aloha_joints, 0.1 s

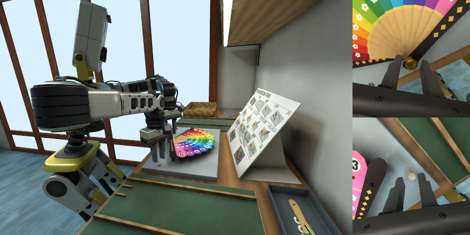R joints 110 61 -112 127 -85 80 -67, 349 -227 880, 1 0 -100, -76 -65 -1, 24. L joints 97 11 -94 94 96 -87 -161, 401 -22 897, 0 0 -100, -89 -45 0, 32. Torso joints 332. Base. Camera 389 -778 1186, 6 96 -27, 100 -7 -4
[1.687, 0.196, -1.640, 1.641, 1.684, -1.519, -2.806, 0.29, 1.925, 1.065, -1.962, 2.215, -1.485, 1.403, -1.169, 0.22, 0.332, 0.000, 0.000, 0.000]

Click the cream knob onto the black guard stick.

[1.721, 0.198, -1.605, 1.631, 1.719, -1.560, -2.813, 0.29, 1.925, 1.065, -1.962, 2.216, -1.485, 1.403, -1.168, 0.22, 0.332, 0.000, 0.000, 0.000]
